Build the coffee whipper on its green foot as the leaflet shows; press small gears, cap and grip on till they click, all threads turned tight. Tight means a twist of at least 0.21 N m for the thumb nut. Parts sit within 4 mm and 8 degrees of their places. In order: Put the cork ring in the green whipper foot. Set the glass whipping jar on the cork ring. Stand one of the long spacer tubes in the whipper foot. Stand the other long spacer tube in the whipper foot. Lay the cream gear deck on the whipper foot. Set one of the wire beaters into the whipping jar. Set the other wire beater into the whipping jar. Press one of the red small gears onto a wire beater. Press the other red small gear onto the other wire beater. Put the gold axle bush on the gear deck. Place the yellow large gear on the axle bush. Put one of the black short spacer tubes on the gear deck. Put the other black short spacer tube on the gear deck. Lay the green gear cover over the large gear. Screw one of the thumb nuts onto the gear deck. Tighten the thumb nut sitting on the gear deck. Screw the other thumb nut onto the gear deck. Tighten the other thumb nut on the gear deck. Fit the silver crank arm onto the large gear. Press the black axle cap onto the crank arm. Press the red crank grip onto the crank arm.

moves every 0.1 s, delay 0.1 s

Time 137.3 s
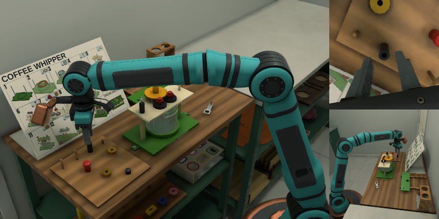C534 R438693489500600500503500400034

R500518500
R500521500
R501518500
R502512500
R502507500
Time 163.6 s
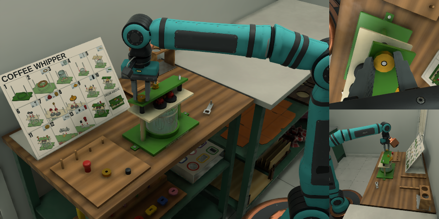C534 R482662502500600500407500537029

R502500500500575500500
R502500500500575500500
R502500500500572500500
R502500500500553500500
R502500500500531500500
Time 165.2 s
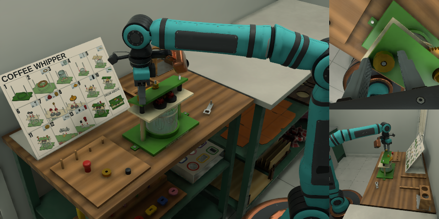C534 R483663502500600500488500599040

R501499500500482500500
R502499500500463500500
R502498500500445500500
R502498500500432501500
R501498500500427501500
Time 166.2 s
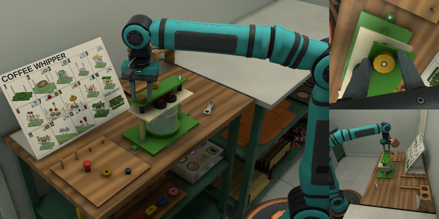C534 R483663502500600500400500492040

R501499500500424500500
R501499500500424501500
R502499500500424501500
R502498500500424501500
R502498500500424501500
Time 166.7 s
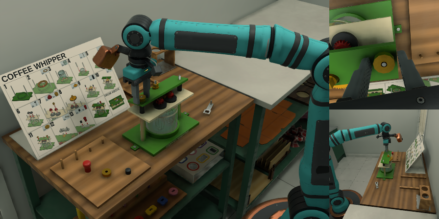C534 R483663502500600500455500411040

R501498500500424500500
R501499500500424500500
R501499500500424500500
R502499500499424500500
R502498500499424500500
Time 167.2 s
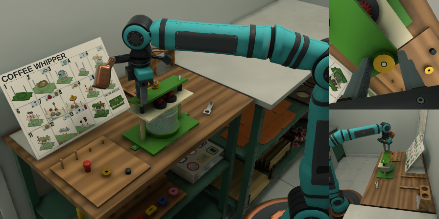C534 R482663502500600500553501415040

R502498500500424500500
R501499500500424500500
R501499500500424500500
R501499500500424499500
R501499500500424499500
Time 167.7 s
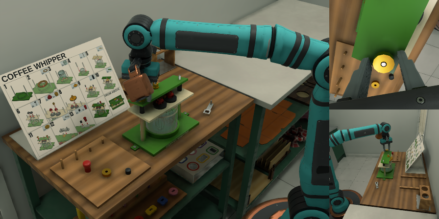C534 R483663502499600500600501502040

R502498499500424500500
R502498499500427500500
R502498500500446500500
hold
R501499500
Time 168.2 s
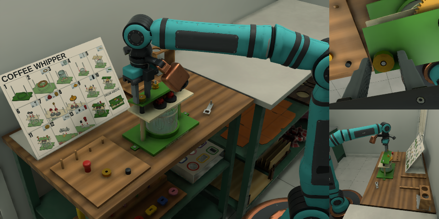C534 R483663502500600499564501577040

R501499500501496500478
hold
hold
hold
R502499500500504500500
R502499500500522500500
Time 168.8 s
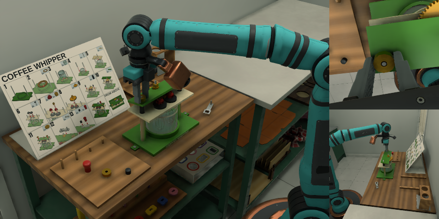C534 R483663502500600500562500579029

R502499500500543500500
R502499500500560500500
R502499500500569500500
R502499500500572500500
R502498500500573500500
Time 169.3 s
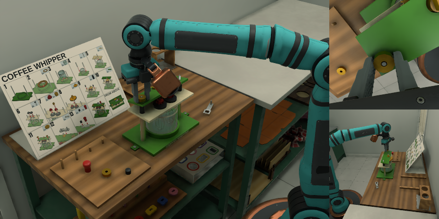C534 R482663502500600500596500528029

R502498500500573500500
R502498500500573500500
R502498500500573500500
R502498500500574500500
R502498500500574500500
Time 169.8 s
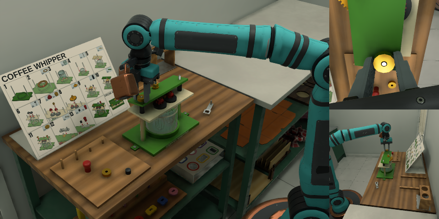C534 R482663502500600500577500436029

R502498500500574500500
R502498500500573500500
R502498500500573500500
R502498500500573500500
R502498500500573500500
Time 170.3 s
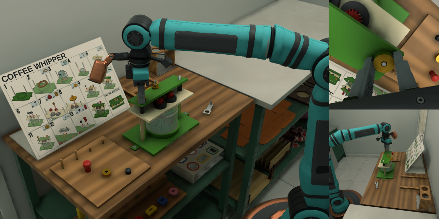C534 R482663502500600500489500401029

R502498500500573500500
R502498500500573500500
R502498500500573500500
R502498499500573500500
R502498499500573500500
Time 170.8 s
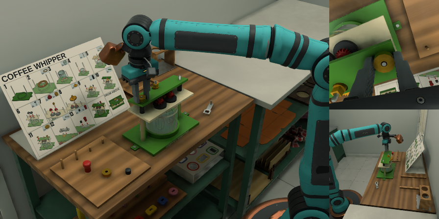C534 R482663502500600500407500463029

R502498499500573500500
R502498499500573500500
R502498499500572500500
R502498500500572500500
R502498500500572500500
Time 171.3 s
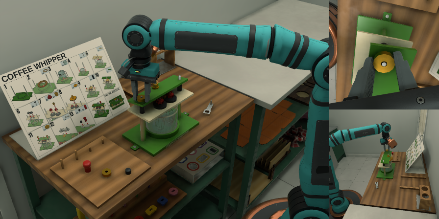C534 R482663502500600500413500549029

R502498500500573500500
R502498500500569500500
R502498500500551500500
R502498500500530500500
hold
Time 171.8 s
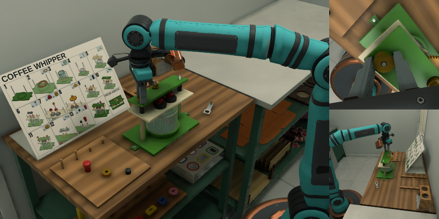C534 R483663502500600500482500598029

hold
hold
hold
R502497500500500500511
hold
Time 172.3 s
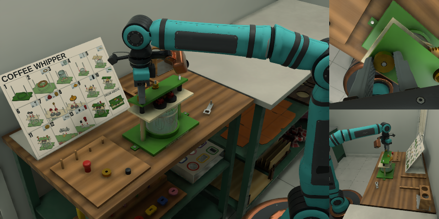C534 R483663502500600500489500599030

hold
R501499499
R501499499500498500500
R501500499500491500500
R501500500500481500500
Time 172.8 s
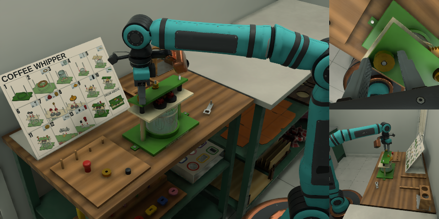C534 R483663502500600500486500599040

R501500500500463500500
R501499500500445501500
R502499500500433501500
R502498500500427501500
R502498500500425500500
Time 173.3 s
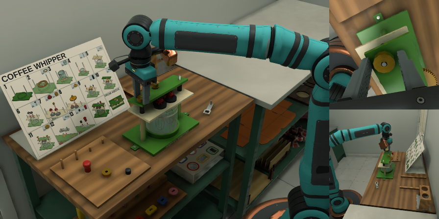C534 R483663502500600500427500568040

R501498500501424500500
R501499499501424501500
R501499499500424501500
R502499499500424501500
R502499500500424500500
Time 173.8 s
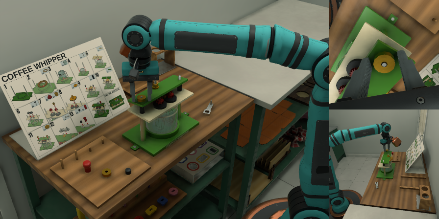C534 R483663502500600500404500472040

R502499500500424501500
R502498500500424501500
R502498500500424501500
R501498500500423500500
R501499500500423500500
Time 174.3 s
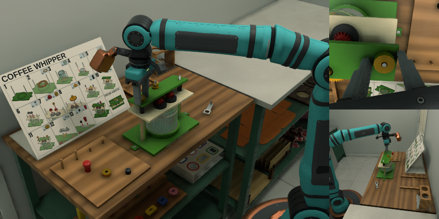C534 R483663502500600500474500403040

R501499500500424500500
R502499500499424500500
R502498500499424500500
R502498500500424500500
R501498500500424500500
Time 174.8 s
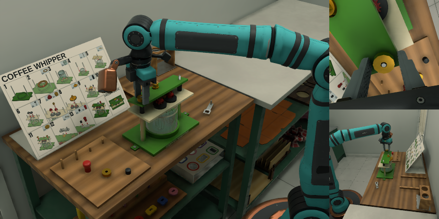C534 R483663502500600500570500428040

R501499500500424500500
R501499500500424500500
R501499500500424499500
R502498499500424499500
R502498499500424499500
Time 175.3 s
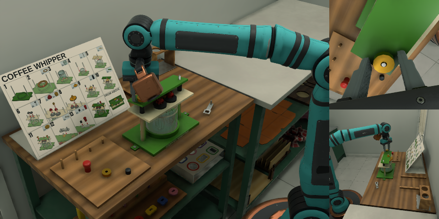C534 R483663502500600500597500523040

R501499500500428500500
R501499500500447500500
R501499500500469500500
hold
R502498500501496500478
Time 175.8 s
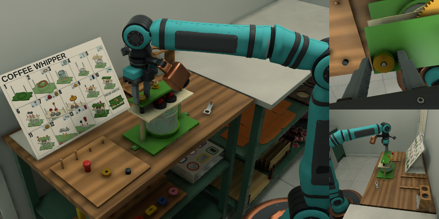C534 R483663502500600500562500578040

hold
hold
hold
R502499500500504500500
R502499500500522500500
R502498500500543500500
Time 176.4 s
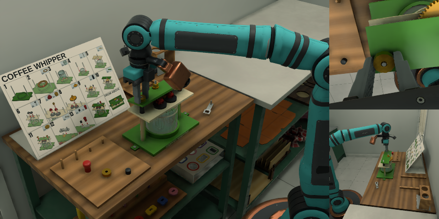C534 R482663502500600500563500578029

R502498500500560500500
R502498500500569500500
R502498500500572500500
R502498500500573500500
R502498500500573500500
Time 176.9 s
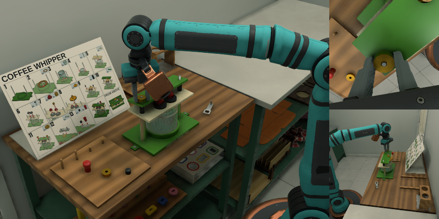C534 R482663502500600500600500509029

R502498500500574500500
R502498500500574500500
R502498500500574500500
R502498500500573500500
R502498500500573500500
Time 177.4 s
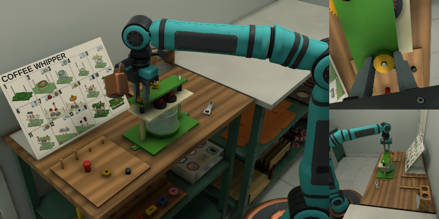C534 R482663502500600500562500422029

R502498500500573500500
R502498500500574500500
R502498500500574500500
R502498500500574500500
R502498500500573500500
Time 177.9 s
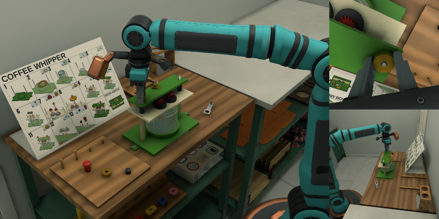C534 R482663502500600500469500405029

R502498500500573500500
R502498500500573500500
R502498499500573500500
R502498499500572500500
R502498499500572500500
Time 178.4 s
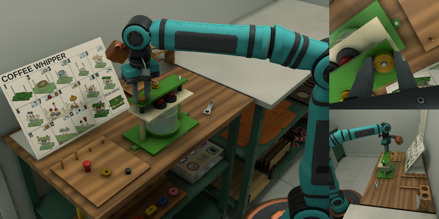C534 R482663502500600500404500473029

R502498499500572500500
R502498500500573500500
R502498500500573500500
R502498500500573500500
R502498500500573500500
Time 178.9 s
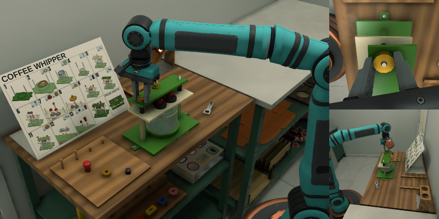C534 R482663502500600500424500565029

R502498500500569500500
R502498500500551500500
hold
hold
R502497500500504500500
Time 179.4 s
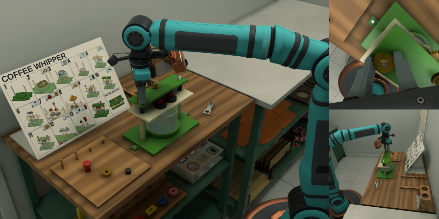C534 R483663502500600500486500599029

hold
hold
hold
R502497500500500500511
hold
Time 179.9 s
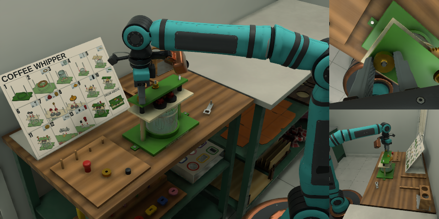C534 R483663502500600500488500599030

hold
R501499499
R501500499500498500500
R501500499500491500500
R501500500500481500500
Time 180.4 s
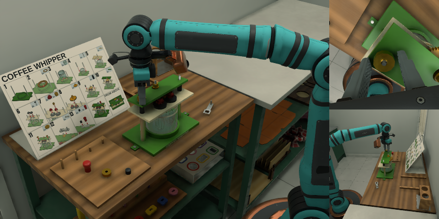C534 R483663502500600500486500599040

R501499500500463500500
R501499500500446500500
R502499500500433500500
R502499500500427501500
R502499500500424501500
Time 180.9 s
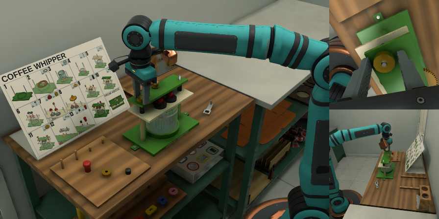C534 R483663502500600500427500568040

R501498499500424501500
R501498499500424501500
R501498499500424501500
R502499500500424501500
R502499500500424501500
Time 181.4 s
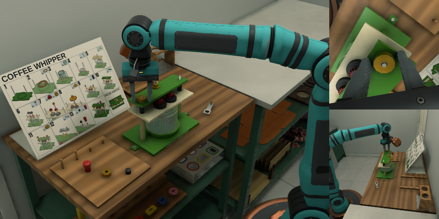C534 R482663502500600500404500472040

R502499500500424501500
R502498500500424501500
R501498500500424500500
R501498500500424500500
R501499500500424500500
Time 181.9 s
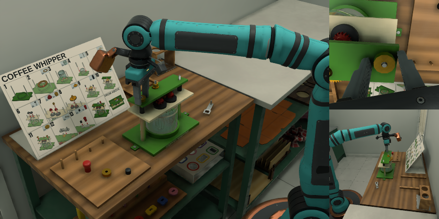C534 R483663502500600500474500403040

R502499500500424501500
R502498500500424501500
R502498500500424500500
R501499500500424500500
R501499500500424499500
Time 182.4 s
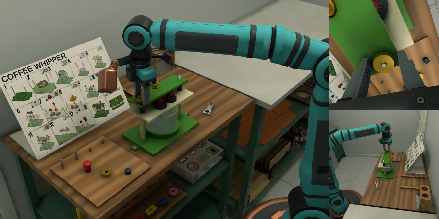C534 R483663502500600501569501428040

R501499500499424500500
R502498500500424499500
R502498500500424500500
R502499499500424500500
R501499499500424500500
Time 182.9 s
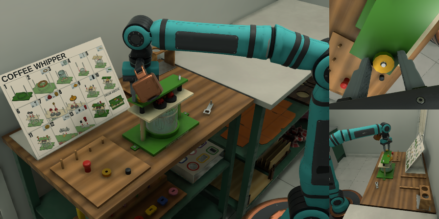C534 R483663502499600500597501522040

R501499500500427499500
R501499500500446499500
hold
hold
R501498500501496500478
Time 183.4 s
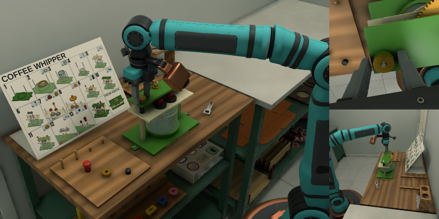C534 R483663502500600499562500578040

hold
hold
R502498500
R502498500500504501500
R502498500500522501500
R502498500500543500500
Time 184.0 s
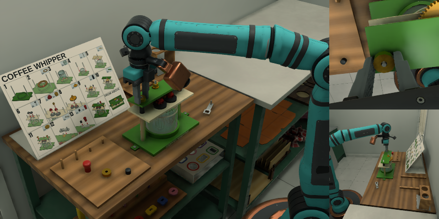C534 R482663502500600500563500578029

R502498500500560500500
R502498500500569500500
R502498500500572500500
R502498500500573500500
R502498500500573500500
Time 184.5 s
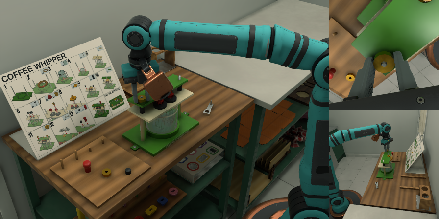C534 R482663502500600500600500508029

R502498500500573500500
R502498500500573500500
R502498500500573500500
R502498500500573500500
R502498500500574500500
